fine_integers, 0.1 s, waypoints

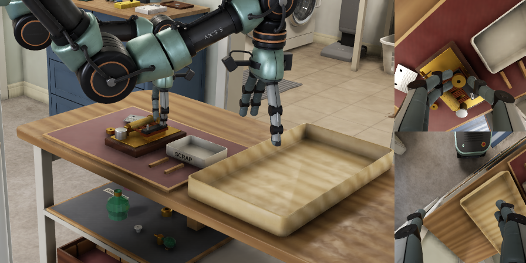R 564 -184 257, 0 1 -100, 0 100 1, 126, tips 0 -75 146, 12 74 147, -12 74 147. L 489 325 80, 0 1 -100, -8 -100 -1, 26, tips 0 22 146, 12 -22 147, -12 -21 147. Base. Camera 124 -1253 693, 26 89 -37, 96 -27 4
56358,-18360,25692,-72,-31387,-91,12610,0,-7492,14557,1152,7365,14673,-1152,7365,14673,48893,32518,8020,-31338,1225,1,2588,0,2186,14550,1152,-2161,14687,-1151,-2061,14653,0,0,0

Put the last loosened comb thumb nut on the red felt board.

56359,-18386,25685,10,-31422,-27,12610,0,-7488,14559,1151,7361,14675,-1152,7361,14675,48834,32512,8066,-30935,5532,60,2720,0,2193,14546,1152,-2091,14668,-1152,-2081,14648,-59,56,-1
